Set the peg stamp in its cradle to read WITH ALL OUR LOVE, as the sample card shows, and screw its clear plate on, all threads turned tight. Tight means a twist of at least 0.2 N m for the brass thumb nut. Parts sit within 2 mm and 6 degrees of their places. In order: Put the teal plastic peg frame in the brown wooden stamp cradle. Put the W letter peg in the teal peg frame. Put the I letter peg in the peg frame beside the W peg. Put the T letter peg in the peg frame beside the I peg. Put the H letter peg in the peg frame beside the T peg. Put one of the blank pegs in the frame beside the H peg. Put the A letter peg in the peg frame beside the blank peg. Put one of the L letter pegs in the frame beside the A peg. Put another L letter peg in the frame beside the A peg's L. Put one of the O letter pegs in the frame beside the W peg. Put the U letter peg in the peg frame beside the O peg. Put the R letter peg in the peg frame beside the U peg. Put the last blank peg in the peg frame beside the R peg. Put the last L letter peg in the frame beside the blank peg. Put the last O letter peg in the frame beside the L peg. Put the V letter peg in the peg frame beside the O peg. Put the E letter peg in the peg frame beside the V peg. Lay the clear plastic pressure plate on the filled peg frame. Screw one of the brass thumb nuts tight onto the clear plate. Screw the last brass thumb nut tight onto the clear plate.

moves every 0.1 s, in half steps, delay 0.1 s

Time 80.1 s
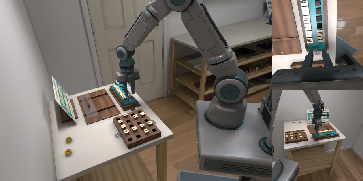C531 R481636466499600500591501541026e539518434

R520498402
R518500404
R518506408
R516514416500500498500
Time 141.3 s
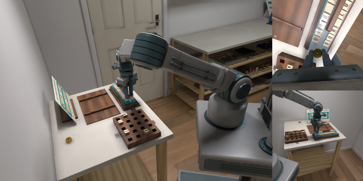C531 R480640467500600500569500572024e506551388

R500504500500566500500
hold
hold
hold
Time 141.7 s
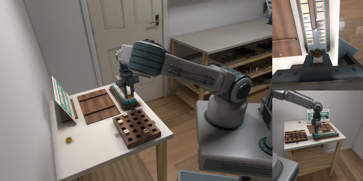C531 R480640467500600501592500540024e504556386

R500506500500500500511
hold
hold
hold
R500498500500476502500
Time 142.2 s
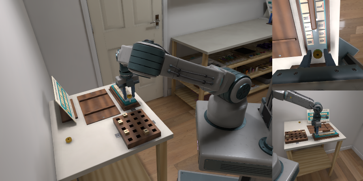C531 R480641467500600501592500540035e504557386

R500496500500432500500
R500496500500400500500e514466516
R500496500500390500500
R500498500502390500500
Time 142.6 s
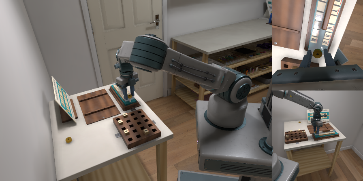C531 R480640467500600500574500568035e506552388

R500498500500390500500
R502500500500390500500e519464526
R500500500500390500500
R500500498502390500500
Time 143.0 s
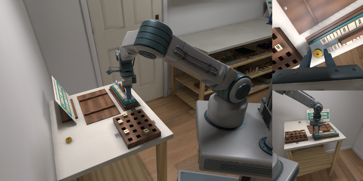C531 R480640467499600500489500599035e510543393

R500498500502390500500
R500500500500390500500e521468534
R500500500500390500500
R500500500500390500500
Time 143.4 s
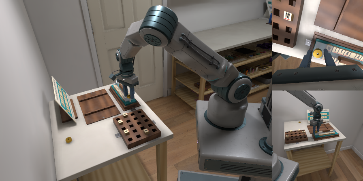C531 R480640467499600500419499559035e515536400

R502498502500390500500
R500498502500390500500e521478534
R500500500500390500500
R500500498502388500500
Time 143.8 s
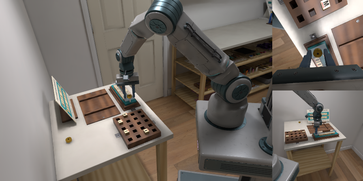C531 R480640468499600500402499480035e520530408

R500500500502390500500
R500500500500390500500
R500500500500390500500e517488532
R500498500500390500500
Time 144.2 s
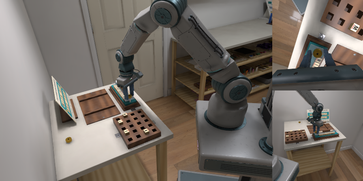C531 R480640467499600500449500414035e525525416

R500500498500390500500
R500500500500390500500
R500500500500390500500
R500500500500390500500
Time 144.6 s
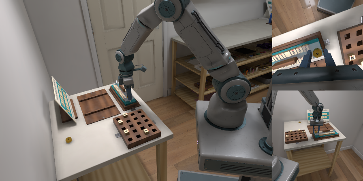C531 R480640467500600500529500404035e529523423

R500500500502390500500e514494524
R500500500500390502500
R500500500500390500500
R502498502500390500500
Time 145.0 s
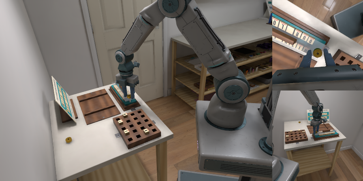C531 R480640467500600500590500457035e532522429

R500498500500390500500e512496524
R500500500500390502500
R500500500500390502500
R502500500500416500500
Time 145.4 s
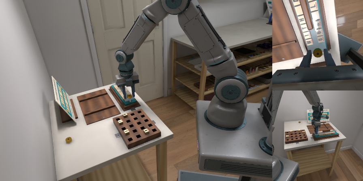C531 R480640467500600500596500528035e535521435

R500500498500460500500
R498500498500490500500
hold
R502500502500500500465
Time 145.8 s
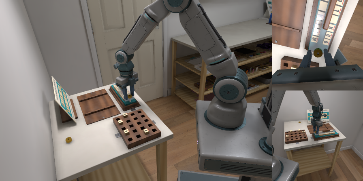C531 R480640467500600500572500570035e537521438

hold
hold
hold
R500500500500524500500
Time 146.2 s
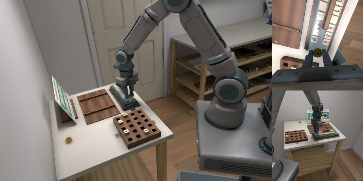C531 R480640467499600500571500570026e537521438

R500502500500566500500
R500502500500594500500e483502472
R500502500500604500500
R500502500500604500500
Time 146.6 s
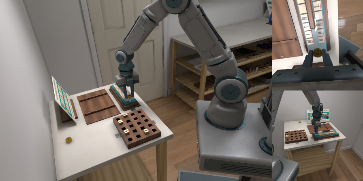C531 R480640467499600501597500526026e535521435

R500502500498604500500
R500502500498604500500
R500502500500604500500e481508468
R500502500500604498500
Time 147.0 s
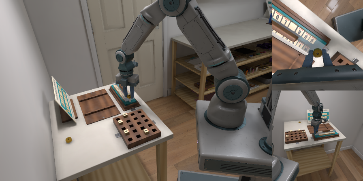C531 R480640467499600500587501450026e532521430

R500502500500604498500
R500502500500604500500
R500502500498606500500
R500502500498606500500e479512468
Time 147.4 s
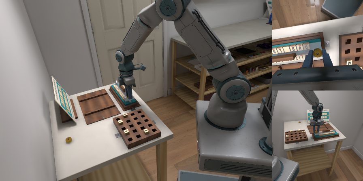C531 R480640467499600500526501403026e529523423

R500502500500604500500
R500502500498604500500
R500504500498604500500
R500502500498604500500
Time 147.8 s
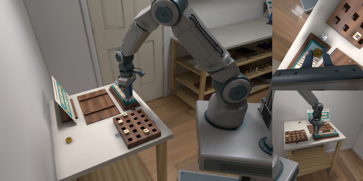C531 R480640467499600500450500413026e525525416

R500502500498604500500e477520464
R500502500498604500500
R500504500500604500500
R500502500500604500500
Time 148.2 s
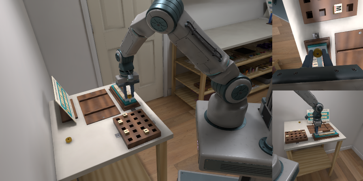C531 R480640467500600500403500474026e521529409

R500502500498604500500
R500504500498604500500e475530465
R500504500500604500500
R500504500500604500500
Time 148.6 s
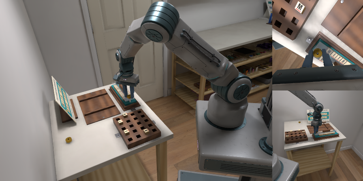C531 R480640467500600500409500541026e516534402

R500504500500604500500
R500504500500604500500e477538466
R500504500500604500500
R500504500500604500500
